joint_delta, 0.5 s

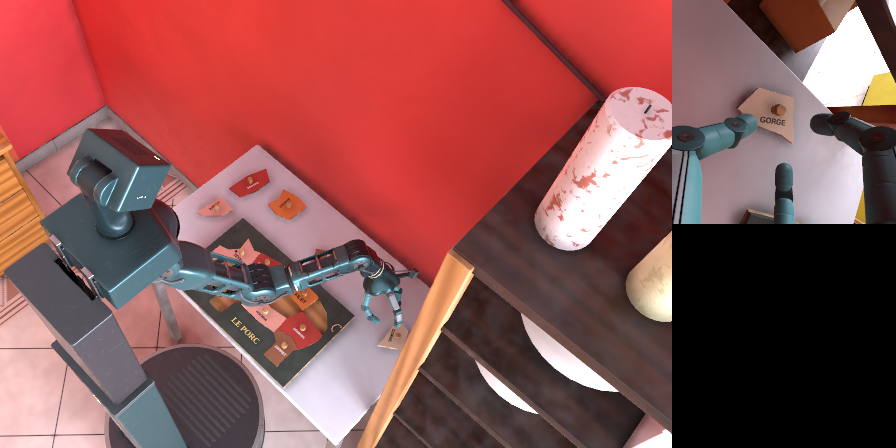R joints 30 31 72 -10 -66 129, 506 -369 73, -22 -61 -76, -94 -7 33, 57, tips 0 -37 152, 32 18 152, -32 19 152. Torso joints 685. Base. Camera -202 -645 1736, 42 30 -86, 68 -73 8

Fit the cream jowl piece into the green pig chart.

R508547415480529546501t500500500i500500500m501500501 B500500500
